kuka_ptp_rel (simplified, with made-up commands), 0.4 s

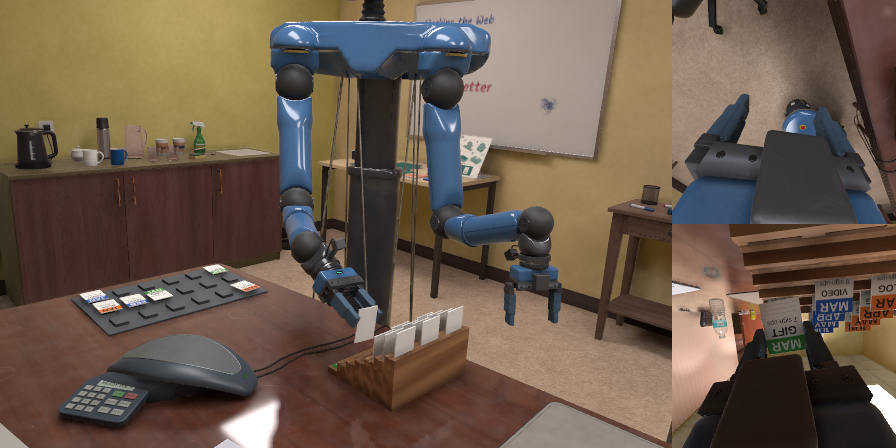R joints -25 19 73 46 -40 121, 625 146 139, 52 74 -42, -84 53 -10, 53. L joints 42 6 104 0 -104 -20, 384 490 88, 8 7 -99, 38 -93 -4, 94. Torso joints 678. Base. Camera 1621 357 598, -93 -26 -25, -28 96 3

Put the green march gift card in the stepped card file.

R: PTP_REL {A1 -1.57, A2 3.57, A3 -7.97, A4 3.56, A5 4.42, A6 -4.07}
R: GRIP(48.3)
L: PTP_REL {A1 0.00, A2 -0.03, A3 0.06, A4 0.00, A5 -0.02, A6 0.00}
